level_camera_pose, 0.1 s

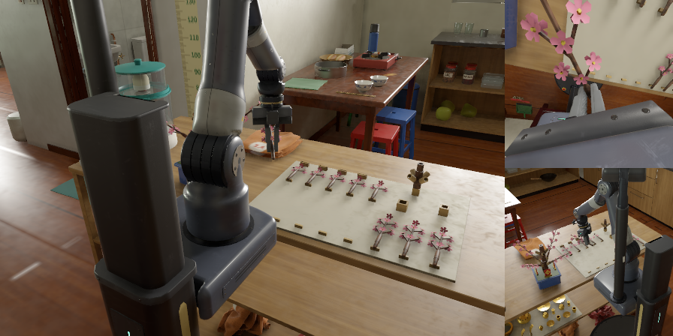R 46 470 1079, 1 99 -17, 100 0 1, 10. Base. Camera 1449, -1 44 90, 100 3 0
R511618520501599483600500501010 B500500500

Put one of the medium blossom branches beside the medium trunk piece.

R500609528501600491599500517000
